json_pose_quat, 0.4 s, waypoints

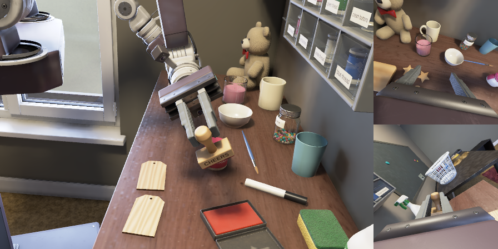R 376 -484 205, -13 -98 -17, -84 20 -51, 25. L 516 38 127, 67 -23 -71, -31 -95 1, 88. Camera 195 -921 461, 29 84 -46, 95 -30 6
{"right": {"position": [0.376, -0.484, 0.205], "rotation": [0.352, 0.332, -0.689, 0.539], "gripper": 0.025}, "left": {"position": [0.516, 0.038, 0.127], "rotation": [0.065, 0.913, -0.144, 0.376], "gripper": 0.088}}

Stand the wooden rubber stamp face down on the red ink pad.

{"right": {"position": [0.445, -0.505, 0.204], "rotation": [0.370, 0.504, -0.477, 0.617], "gripper": 0.000}, "left": {"position": [0.516, 0.039, 0.128]}}
